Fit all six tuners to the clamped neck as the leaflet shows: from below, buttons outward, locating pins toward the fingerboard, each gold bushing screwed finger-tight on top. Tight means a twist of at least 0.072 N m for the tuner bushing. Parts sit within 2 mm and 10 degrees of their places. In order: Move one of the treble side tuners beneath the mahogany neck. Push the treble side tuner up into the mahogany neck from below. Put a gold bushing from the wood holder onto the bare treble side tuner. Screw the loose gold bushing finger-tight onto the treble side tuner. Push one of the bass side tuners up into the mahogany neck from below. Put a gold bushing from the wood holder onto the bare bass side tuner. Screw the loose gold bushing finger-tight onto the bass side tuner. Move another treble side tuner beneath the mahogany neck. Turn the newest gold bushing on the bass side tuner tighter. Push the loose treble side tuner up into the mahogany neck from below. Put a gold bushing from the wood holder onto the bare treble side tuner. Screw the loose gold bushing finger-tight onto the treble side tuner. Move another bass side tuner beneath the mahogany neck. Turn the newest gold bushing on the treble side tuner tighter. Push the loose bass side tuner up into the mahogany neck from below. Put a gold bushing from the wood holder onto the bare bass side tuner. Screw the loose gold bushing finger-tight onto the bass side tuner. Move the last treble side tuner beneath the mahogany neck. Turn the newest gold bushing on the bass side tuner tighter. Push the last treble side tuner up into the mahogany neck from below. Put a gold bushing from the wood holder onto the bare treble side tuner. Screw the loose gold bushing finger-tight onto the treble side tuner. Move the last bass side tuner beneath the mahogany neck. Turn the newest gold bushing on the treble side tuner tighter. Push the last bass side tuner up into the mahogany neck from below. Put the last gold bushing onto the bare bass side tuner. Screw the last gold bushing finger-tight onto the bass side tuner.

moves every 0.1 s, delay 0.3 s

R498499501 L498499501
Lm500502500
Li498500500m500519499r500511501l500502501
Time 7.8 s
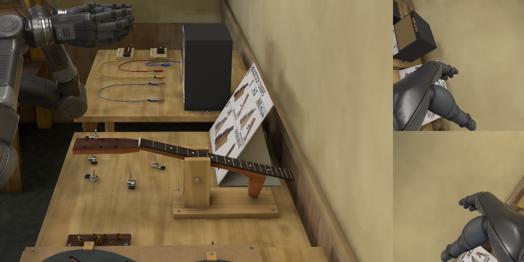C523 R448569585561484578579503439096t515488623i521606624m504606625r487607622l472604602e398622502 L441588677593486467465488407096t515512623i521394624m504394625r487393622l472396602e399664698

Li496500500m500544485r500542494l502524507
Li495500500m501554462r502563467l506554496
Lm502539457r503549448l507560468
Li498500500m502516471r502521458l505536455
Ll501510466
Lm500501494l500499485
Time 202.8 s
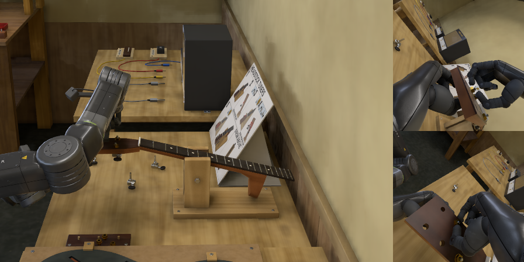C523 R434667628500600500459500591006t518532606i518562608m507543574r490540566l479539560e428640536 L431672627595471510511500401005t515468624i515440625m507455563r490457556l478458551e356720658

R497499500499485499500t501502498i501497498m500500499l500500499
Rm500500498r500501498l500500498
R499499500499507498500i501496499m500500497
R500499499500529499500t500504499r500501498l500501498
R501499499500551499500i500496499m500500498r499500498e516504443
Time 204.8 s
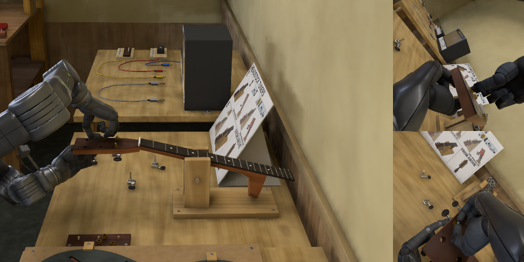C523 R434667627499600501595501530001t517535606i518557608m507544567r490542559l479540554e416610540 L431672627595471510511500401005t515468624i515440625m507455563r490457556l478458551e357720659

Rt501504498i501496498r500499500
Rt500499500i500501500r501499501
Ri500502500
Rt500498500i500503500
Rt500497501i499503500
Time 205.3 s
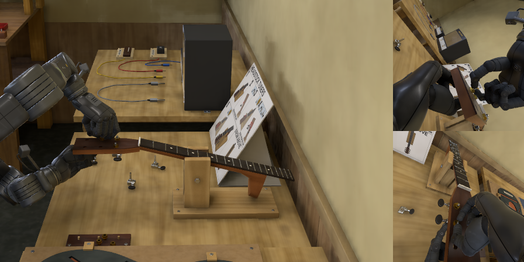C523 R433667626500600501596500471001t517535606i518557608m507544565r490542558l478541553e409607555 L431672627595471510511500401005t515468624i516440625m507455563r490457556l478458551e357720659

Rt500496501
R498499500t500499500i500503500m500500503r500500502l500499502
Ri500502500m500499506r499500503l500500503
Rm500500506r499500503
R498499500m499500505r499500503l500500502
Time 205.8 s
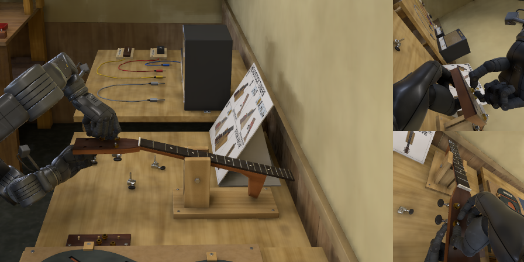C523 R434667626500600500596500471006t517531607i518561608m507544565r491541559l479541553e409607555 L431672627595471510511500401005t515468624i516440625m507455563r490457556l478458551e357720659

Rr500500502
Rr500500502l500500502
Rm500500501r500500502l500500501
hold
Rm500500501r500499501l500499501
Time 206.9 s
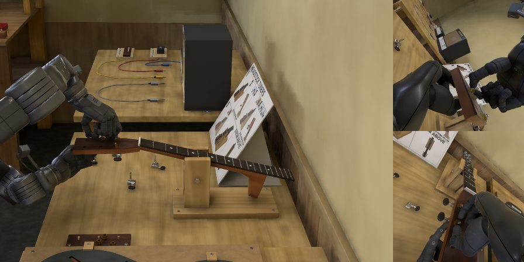C523 R434667627500600500599500511006t518531606i518562608m506543574r490540566l478540559e413608545 L431672627595471510511500401005t515468624i515440625m507455563r490457556l478458551e357720659

R499499501501442500500
R500498501501445500500e516536479
R499499502501447500500e516542493
R499498502501447500500
R498500502500446501500
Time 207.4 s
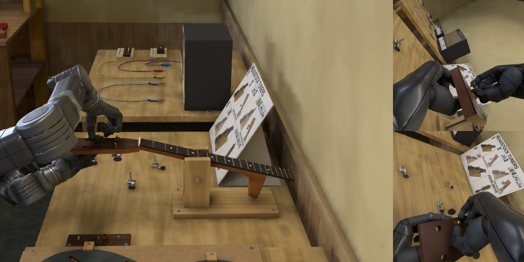C523 R434667627500600499544501590007t518531606i518563608m506543574r490540566l479539560e423623527 L431672627595471510511500401005t515468624i515440625m507455563r490457556l478458551e357720659

R498499502500444500500
R497499502500440500500
R497499501500436500500t500504500i500495500e496513557
R497500501500434500500t500505500
R497499501500444500500i501495500
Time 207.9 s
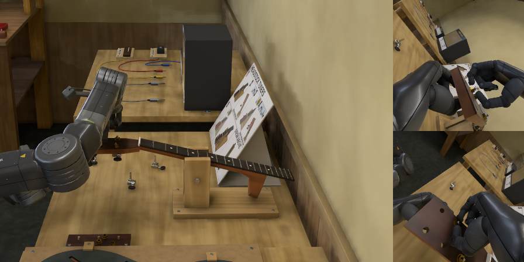C523 R434667628500600500466500594007t518531606i518563608m506543574r490540566l479539560e427637532 L431672627595471510511500401005t515468624i515440625m507455563r490457556l478458551e357720659

R497499501500466500500t500499500i500498499
Rt500501498i501496497m500500499r500500499l500500499
Rt500503498i500496498m500500498r500500498l500500498
R499499499499509499500m500500497r500500497
R500499499499531499500t501504499i501496499l500501498e511501463
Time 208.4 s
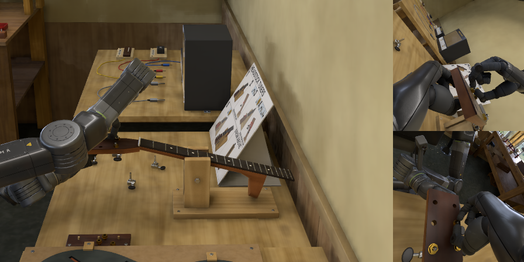C523 R433667628499600501407499537002t518534606i518558607m506543574r490540566l479539559e422641559 L431672627595471510511500401005t515468624i516440625m507455563r490457556l478458551e357720658

R501499499500552499500t501505498i501495498m500500497r500501497l501501498
R501499498500563499500t500506498m500500497l501501498e512495434
R500500498501565500500t500506497i501494497m500500497r500500497l500500498
R499499498501561500500t500507497i501493496m500500497r500501497l500500498e498474452
R499500498501556500500i501492496
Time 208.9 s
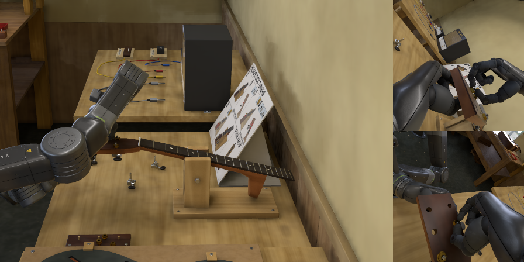C523 R434667628500600499433501574001t518534606i519557608m506544570r490541562l479540556e426640548 L431672627595471510511500401005t515468624i516440625m507455563r490457556l478458551e357720659

R499500499500554500500t501508496e488459480
R499500499500553500500t501509496i502491495 Le501499500
R498500499500553499500i502490495
R498500499500554499500t501510495i502490494e482461516
R498499499500556499500i502489494m500501500
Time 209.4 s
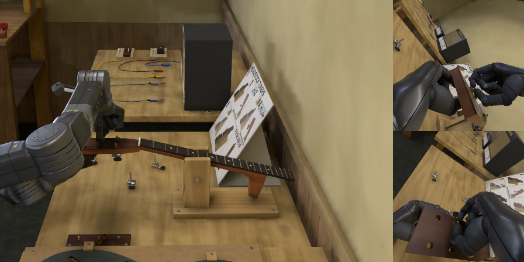C523 R434667627499600499532501595001t518535606i518557608m506544566r490542559l479540554e424624526 L431672627595471510511500401005t515468624i515440625m507455563r490457556l478458551e356719659

R498500499500559499500e477464540
R498500499499563499500t501511494i503488493l500501499
R497500499499566499500
R497500500499562499500t501513493i500487491m500500499r500501499e478492559
R498499500499542499500t503514493i495489493
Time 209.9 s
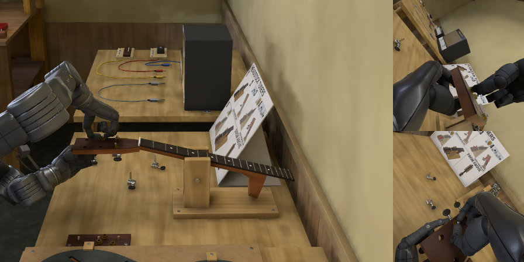C523 R434667627499600501592501540001t518535606i519557608m506544566r490542559l479540554e416611535 L431672627595471510511500401005t515468624i515440625m507455563r490457556l478458551e357720659

R499499499499520499500t503511494i496490494
Rt501504498i504495498
R499500498t499500499i508498499m500500501r500499501
R499500499499499500500t499499499i507500499
Rt499498501i504502500
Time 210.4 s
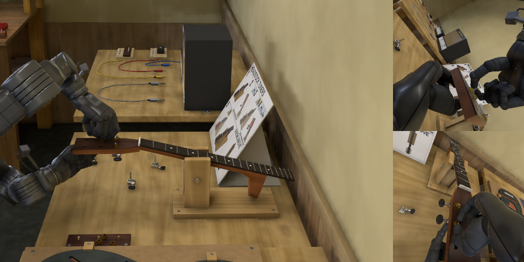C523 R433667627500600501596500471001t517534607i520557608m506544565r490542558l478541553e408605555 L431672627595471510511500401005t515468624i516440625m507455563r490457556l478458551e357720659

Rt499497501i502503500
Rt500497500i499505500m500500502r500500502l500500502
Ri496505501m500499505r500499504l501498503
Rt501500500i494504501m500499505r500499504
R499499499500497500500i496504501r500500502l500499502 Lt505485496i502513496
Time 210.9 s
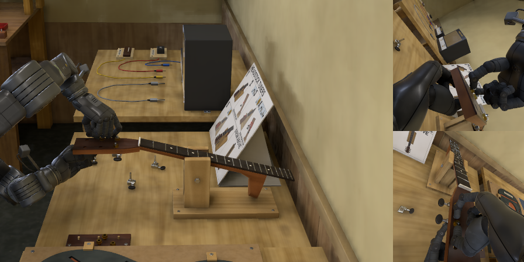C523 R434667626500600500596500472004t516532607i527558607m506544566r490541559l478541553e408606555 L431672627595471510511500401005t515468624i516440625m507455563r490457556l478458551e357720659

R500499500500477500500i497503501r500500501 L499498500t502495499i501504499
R500499500500454500500i498500500m500500501r500500502l500500502e516503457 Lt500501500i500499500
R501499500500438500500m500500502 L500499500i500498500
R501500500500435500500i499501500e524521445 L500501500t502501500i500498500
R501500501501439500500i499500500l500500501 Lt502502500i500498500
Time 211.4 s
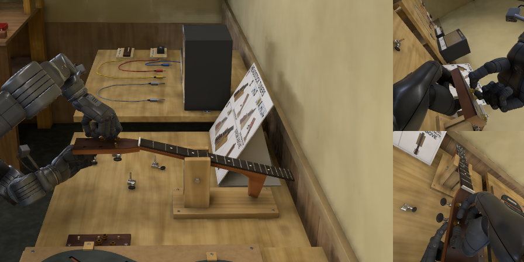C523 R433667627500600500599500489007t517531606i520562608m506543572r490541563l478539557e409606553 L431672628595471510511500401006t514469624i516440626m507455563r490457556l478458551e357720659

R500499501501442500500i499500500r500500501 L500501500t501504500i499495500m500500502r500501501l500501501
R499499501501445500500i499500500m500500501l500500501e518535473 L497503499t501505500m500499504r500501502
R499498502501446500500e518541484 L494505499m500501506r500502506l500501504
R499498502501447500500e520555498 L491507499500501501500t500502500i500498500m500501504r500501504l501502506
R500499501500447500500e519560513 L494506501500503502500t500503500i500495500m500502505
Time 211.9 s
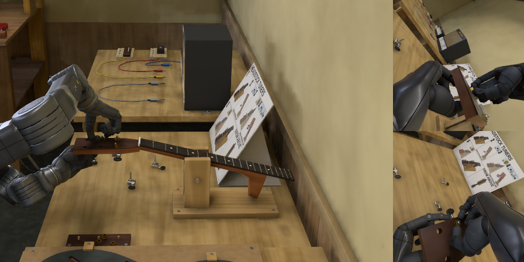C523 R434667627500600499555501584007t517531606i518562608m506543574r490541566l478539559e421619528 L431673628595471510511500401014t515474624i515434626m507455565r490458557l478459552e356720659

R500500501500446500500 L497507502500505503500r500500502l500500503
R498500501500442500500 L499510504500510506500m500501503l500500502
R497499502500438500500t501501500i500499500e498515548 L500514507500516509500m499500502r500500502
R496499502500436500500t500505500i500495500 L500519510501522513500r500500502l501500501
R497499502500435500500t500505500 L502523513502526516500m500499501r500500502l501500501
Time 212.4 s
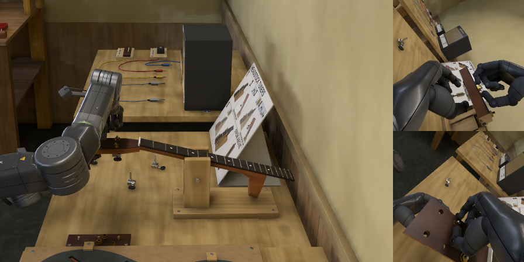C523 R434667628500600499477501597007t517531606i518563608m506543574r490541566l478539559e428639531 L429677628596474506506500400020t515478624i515429626m507457572r490459562l478460558e354721661

R497499501500452500500i500495500 L504522516504528517500m500499501r500500502e469470566
R497499500500476500500t500499499i500499499 L508519518506529517500r500500502
R499499499499494499500t501502498i501497498m500500499r500500499l501500499 L509514518507527515500
R499499498t501503498i501496498m500500498r500500498 L510510516507524513500
Rm500500497l500500498 L510507514507521511500e488445543
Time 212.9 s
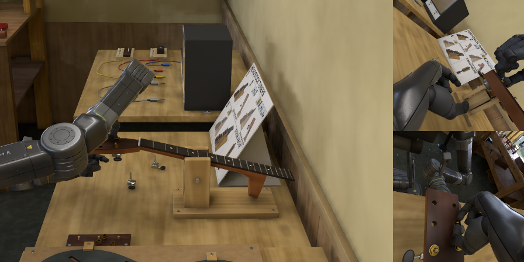C523 R433667628499600501408499538002t517534607i518558608m506543574r490541566l478539559e423642558 L431689633593501463463500407021t515478624i515428626m506456574r490459565l479461559e338711689

R499499498500504499500t500503499r500500498 L509504510506517508500e503434538
R500499498500510500500t500505498i500496498m500500498r500500498l500501498 L506502509505512506500e512426532
R500499498500515500500t500506498m500500498r500500498 L505501509504508504500e513432522
R500499498500517500500t501507497i501495498m500500497r500501498l500501498 L505500510504507504500e510441514
R500499498500517500500i501494497r500501498 L505500508504507504500e506454509
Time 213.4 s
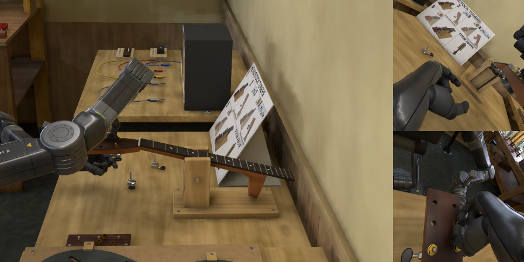C523 R433667628500600500408500540001t518534606i519557607m506543571r490541563l478539557e423641558 L435693637576519437436500423021t515478624i515428626m506456574r490459566l479461559e333690706

R500500498500517500500t501508496i501493497m500501498 L504501507504507504500e504463505
R500500499500517500500i501492496r499500499 L505501506504508503500e502469504
R499500499501518500500t501509496l501500499e504499479 L506501507505509503500e501472503
R500500498500533499500t501510495i502491495r500500499 L511502513508515506500e499468502
R501500498500549499500 L516503519512522508500e503461499
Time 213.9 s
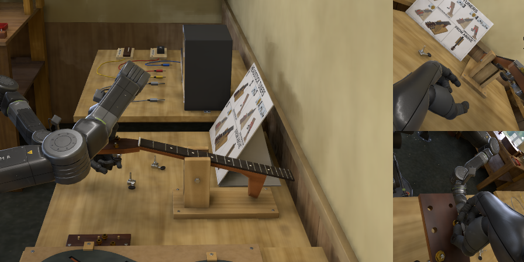C523 R433667628500600499423500564001t517534606i518557608m506544568r490541561l478541555e426643550 L437695642566527430427500431021t515478624i515428626m506456574r490459566l479461559e337664713

R500500497500558500500t501511494i502490495m500500499 L518503523514525508500e506464497
R500500497501557500500e496473462 L517505521515525507500
R499500497501555500500t502512494i502489494r500501499l500500499 L516506519515525506500e514500495
R499500497501554499500t501513493m500500499 L514507517515524505500e516515495
R498500498500553500500 L513509517515523504500e518523494
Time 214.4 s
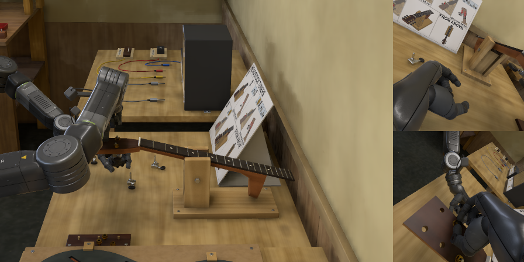C523 R434667628500600499481501598001t517534606i519557608m506544567r490541560l479541554e428639533 L442697649539544419410500457021t515478624i515428626m506456574r490459566l479461559e339649714

R497500498500554500500t502514492i501487492m500500499r499500499 L511509514514521502500e520523492
R497500498500555500500 L509508512512519501500
R498500498500559499500t503515492i502486492m500500499r500500499l500501499 L507505508510516500500
R498500498499563499500t502516491r500501499 L505504505507512500500
R497500499499566499500e479479558 L503502502504507500500
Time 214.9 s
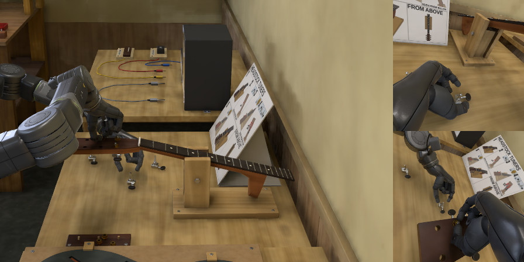C523 R434667627499600500572501570001t518534606i518557608m506544565r490542558l479541553e421618530 L448703659503567425400500497021t515478624i515428626m506456574r490459566l479461559e348655710

R497500499499565499500t502517490i503485490m500501499r500501499l500500499e476484561
R497500500499549499500e479490548
R498500500499526500500t502516491i503486491m500500499r500500499
Rt501507496i501493496
Rt500499500i499500500m500499501r500500501l500500501
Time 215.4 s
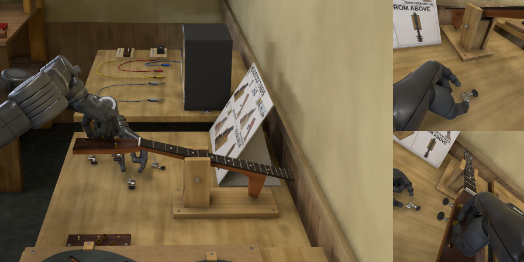C523 R434667626500600501599500483001t518535606i519557608m506545564r490543557l478541552e413609549 L449705661494571430400500508021t515478624i515428626m506456574r490459566l479461559e352657708

Rt500499500i500501500m500500501r500500501
Rt500498500i500502500
Rt500497500i500503500
Rt500497500i499503500
Rt500499500i499503500m500499501r500499501l501500501
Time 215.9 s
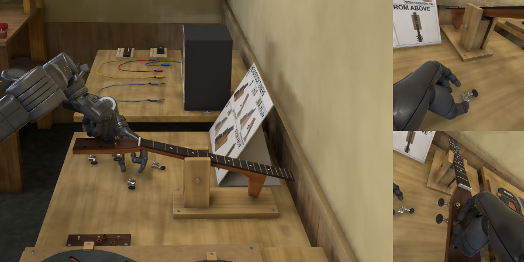C523 R433667627500600500596501471003t518534606i519558608m506545564r490543558l478541552e410609555 L449705661494571430400500508021t515478624i515428626m506456574r490459566l479461559e352657708

Rm500499505r500500503l501499503
Rm500500506r500498506
R501498498m500500506l501498505 L500499498
R501498497m500500502r500500502
Rm500500502r500500502
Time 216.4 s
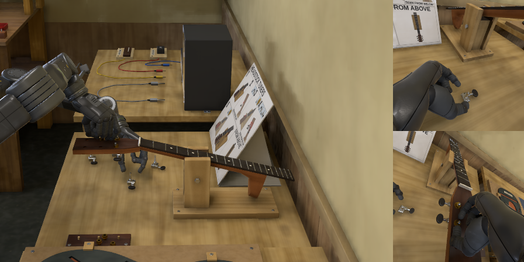C523 R433667627500600500596500471006t518531606i518562608m506544569r490542561l478540555e410608555 L449705661494571430400500508021t515478624i515428626m506456574r490459566l479461559e352657708

Rm500500502l500500502 L500499498501500499500
hold
Rm500500502r500499501
R499499499500496499500
R500499499500475500500e507500480 L499501498
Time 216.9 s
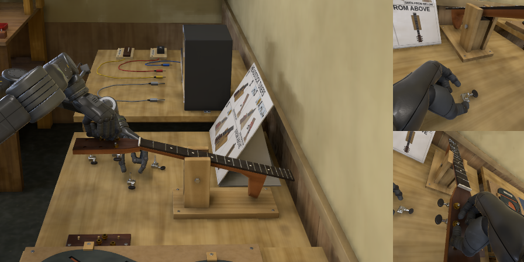C523 R434667626500600500596500471006t518531606i518562608m506543573r490541565l479539559e410608554 L450705660494572430400500508021t515478624i515428626m506456574r490459566l479461559e353657708

R501499499500453500500 L499503496
R501499498500438500500e520511446 L498507494
R500500500501435500500 L499510492
R501500501501437500500 L499512493
R500499501501441500500 L499510493
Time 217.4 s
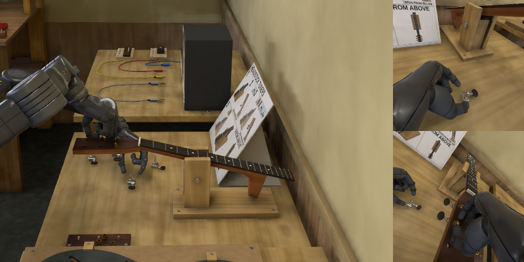C523 R434667626500600499600500510006t518531606i518561607m507543574r490540566l479539560e413608547 L450706660495572431400501508021t515478624i515428626m506456574r490459566l479461559e353657708

R500498500501443500500e516535473 L499507494500500500500
R499498500501445500500 L498506495
R500498501501447500500e517550502 L498504496t500496500i500505500
R499500501500446501500 Lt500495500i500506500
R500501500500446501500 Lt500495500i500506500
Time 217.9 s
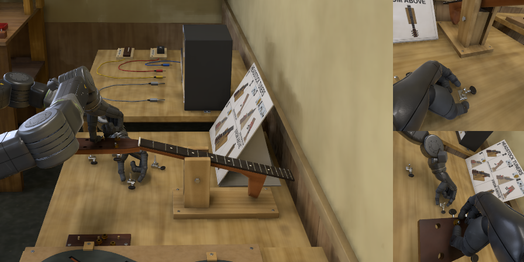C523 R434667627500600499545501589006t518531606i518562608m507544574r490540566l479539560e423622527 L449711657495572431400500508021t515478624i515428626m506456574r490459566l479461559e353659707

R499499500500442500500 L500499499t499496500i500507500
R498499500501438500500t500501500i500498500 Lt499496500i500507500
R497499500500436500500t500505500i501495500 Lt499496500
R497499500500436500500 Lt500494499i501507498
R496499500500453500500i501495500 Lt501487496i502514495m500500497r500500497l500500498
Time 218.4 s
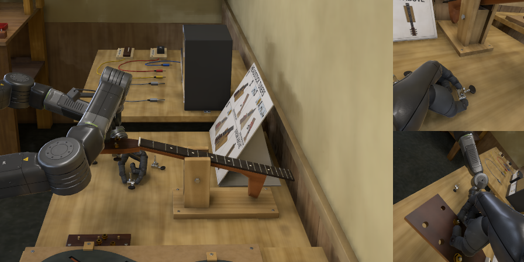C523 R434667628500600500447501585006t518532606i518562608m507544574r490540566l479539560e428642539 L449712656495572431400500508012t515473625i515435626m506456574r490459566l479461559e353660707

R497499499t500499500i500498499 Lt501481493i503520492
R499500497499495499500t500502498i500496498m500500498r500500499l500500499 Lt500485495i502514495m500500497r500500497l501500497
R500500497499501499500t500504498m500500497r500501498l500500498 Lt500491498i501508498m500500497r500500497
R501500498499519499500e506499478 L499496498i501507498m500500497l501499498
R501500498499543499500t501505498i501496498m500500498r500500498l500501498 L498493498m500500497r500500497l500500498
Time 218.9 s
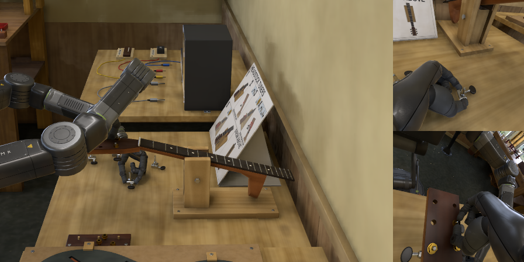C523 R433667628500600501407499537002t517534606i518557608m507544574r490540566l479539560e423642558 L449712656494572431400500508010t516472624i515438625m506456571r490460563l479460557e353660707

R502499496500560500500i501495498m500500498r500500498 L494487491m500500497l500500498
R502499496501565500500t501506497l501501498e510498439 L488483483m500500497r500499497l500500498
R501499497501563500500i501494498r500501498e502483446 L481481475500501500500
R500500497501559500500t501507497i501493497m500500499 L475482469m500500497r500499498l500499498
R499500497501555500500t501507496m500500498l500500499e492467472 L471486463500502500500e493478503
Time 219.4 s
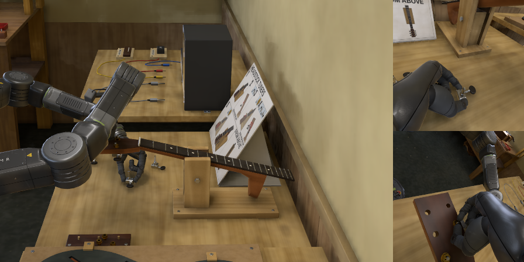C523 R434667628500600499442501581001t517534606i519557608m507544570r490541563l478540557e427642544 L448709654494572431400500508011t515472624i515437626m506456567r490460560l479460554e353659707

R499500497501553499500t501508496i501492496 L469494460
R499500497501553499500r500500499l500500499 L469500458500502500500m500499499r500499499l500499499
R499500497501555499500t501509495i502491495m500500499 L469507460
R499500497501556500500e485464522 L473510464r500499499
R499500498500559500500t500510495i502490495r499500499l500500499 L478511471500501500500t501492498
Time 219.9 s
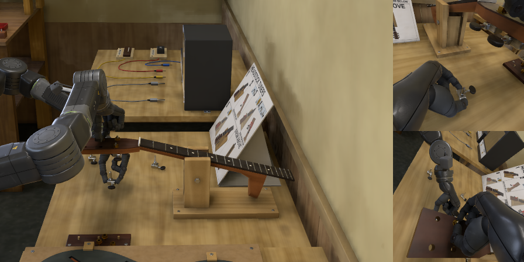C523 R434667627500600499532501595001t518535606i518557608m507544568r490541561l479540555e425630527 L436704638493572431400500510011t515472624i515437626m506456564r490459557l478459552e348649710

R498500498500562499500 L483509478
R498500498500565499500t500511494i502489494m500501499r500501498e479476555 L490505487
R498500498500566499500e475480558 L495502494
R499500499500551499500t501513493i502488493m500500498l500501499
R499500500499528499500
